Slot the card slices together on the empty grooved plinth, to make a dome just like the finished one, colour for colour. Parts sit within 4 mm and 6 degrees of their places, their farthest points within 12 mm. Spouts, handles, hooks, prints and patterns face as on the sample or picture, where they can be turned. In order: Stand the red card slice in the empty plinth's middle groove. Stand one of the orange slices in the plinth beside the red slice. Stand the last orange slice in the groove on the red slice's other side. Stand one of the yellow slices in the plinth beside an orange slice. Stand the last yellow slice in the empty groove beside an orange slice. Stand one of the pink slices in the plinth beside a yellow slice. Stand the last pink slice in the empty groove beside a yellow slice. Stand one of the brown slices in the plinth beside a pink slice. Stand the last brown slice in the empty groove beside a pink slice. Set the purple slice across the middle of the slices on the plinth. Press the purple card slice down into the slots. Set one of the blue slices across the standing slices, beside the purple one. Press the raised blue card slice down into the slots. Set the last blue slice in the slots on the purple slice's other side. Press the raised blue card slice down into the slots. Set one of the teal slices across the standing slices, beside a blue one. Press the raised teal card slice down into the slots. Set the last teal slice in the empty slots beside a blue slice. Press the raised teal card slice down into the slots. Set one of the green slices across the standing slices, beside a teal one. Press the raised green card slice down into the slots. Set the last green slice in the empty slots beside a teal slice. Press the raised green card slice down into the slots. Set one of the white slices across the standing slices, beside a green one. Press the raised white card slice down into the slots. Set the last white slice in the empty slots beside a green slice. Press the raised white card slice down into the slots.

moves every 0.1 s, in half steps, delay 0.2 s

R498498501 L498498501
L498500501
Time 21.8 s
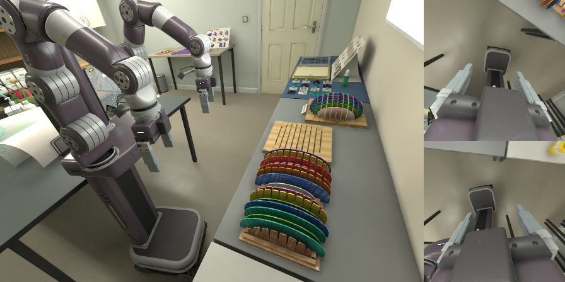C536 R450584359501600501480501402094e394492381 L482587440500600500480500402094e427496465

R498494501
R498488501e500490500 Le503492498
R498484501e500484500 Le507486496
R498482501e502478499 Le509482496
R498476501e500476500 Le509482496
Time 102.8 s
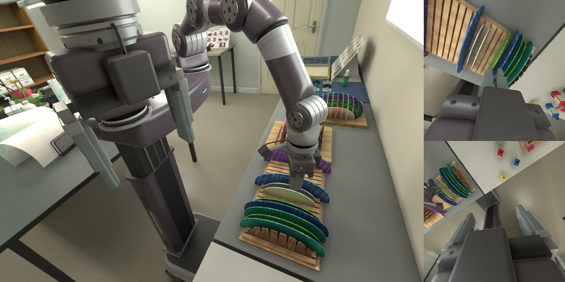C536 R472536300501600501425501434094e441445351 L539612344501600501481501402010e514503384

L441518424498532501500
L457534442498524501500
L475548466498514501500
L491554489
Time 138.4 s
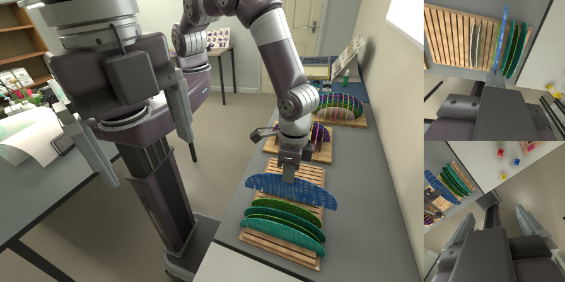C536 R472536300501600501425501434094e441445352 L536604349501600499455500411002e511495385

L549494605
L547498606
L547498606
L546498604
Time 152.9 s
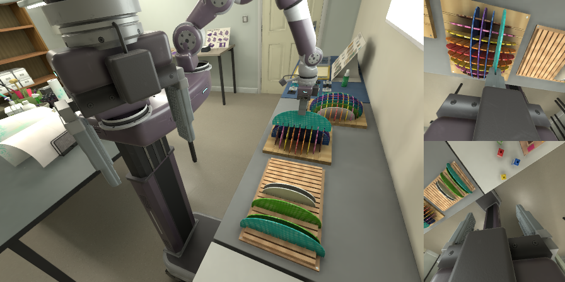C536 R472536300501600500425501434094e441445352 L579608438500600500454500411002e543491441

L498552501
L498556501
L498552501
L498538501501500497500
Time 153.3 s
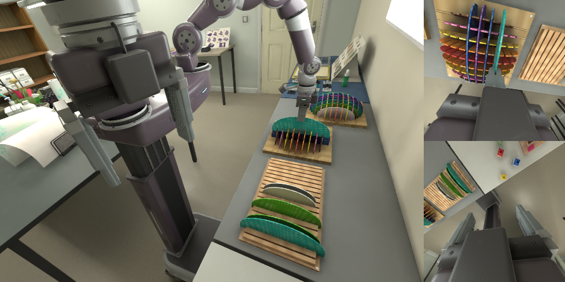C536 R472536300501600501425501434094e441445352 L579617438500600500454500411002e546498441

L498524501
L498510501
hold
hold
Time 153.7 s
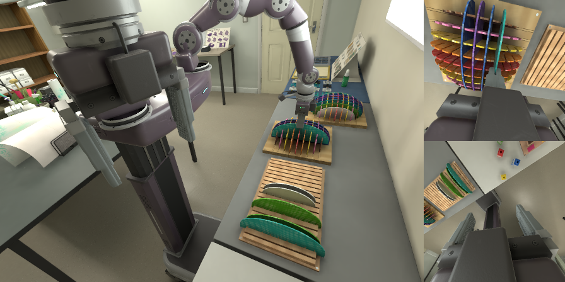C536 R472536300501600501425501434094e441445352 L580625438501600500454501411002e548505440

L498500501500500500510
L498500501500500500508
L498494501
L498476501
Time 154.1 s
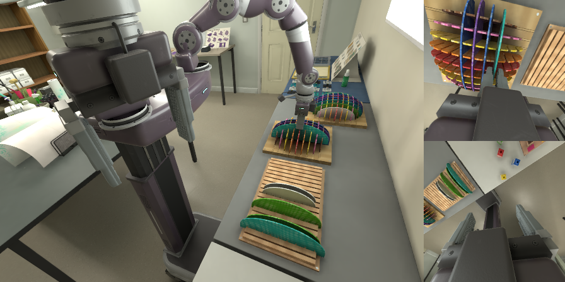C536 R472536300501600500425501434094e441445352 L579625438501600500454500411012e548505440

L497462499
L492470491
L489486483
L491504487
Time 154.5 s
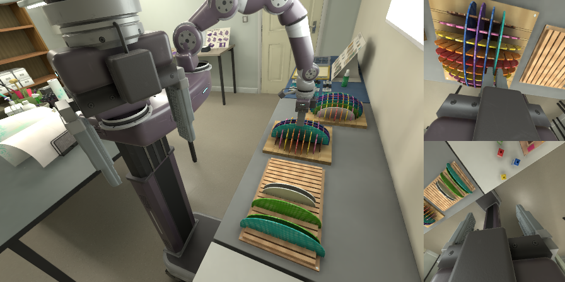C536 R472536300501600500425501434094e441445352 L580620438501600500455501411010e547502441

L497514495
L497524499
L498530501
L498528501
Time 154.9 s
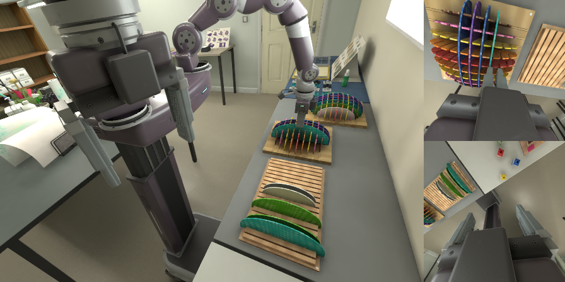C536 R472536300501600501425501434094e441445352 L578621436501600500454501411010e546502439

L498520501
L498510501
hold
hold
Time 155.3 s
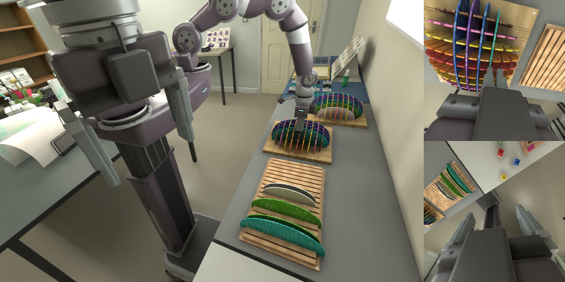C536 R472536300501600500425501434094e441445352 L578626436501600500454501411010e548506439

L497488499
L493468493
L485446471
L472436447
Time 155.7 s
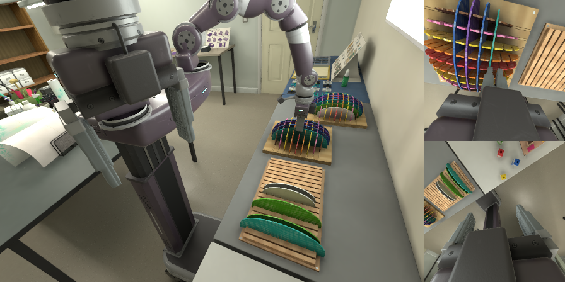C536 R472536300501600501425501434094e441445352 L578626436501600500454501411010e547506438

L460444423
L453464409
L451484403
L450494401
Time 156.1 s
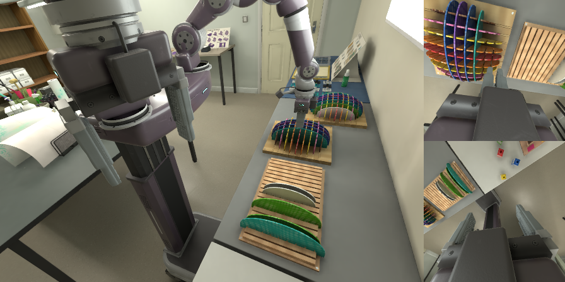C536 R472536300501600500425501434094e441445352 L573614426501600500454501411010e543495431

L451498403
L451498403
L451498403
L449498399
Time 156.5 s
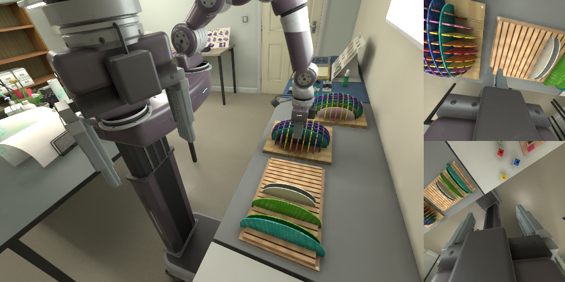C536 R472536300500600500425501434094e441445352 L562613403501600501455501411010e536492417

L449498399
L450498401
L450500401
L450500401
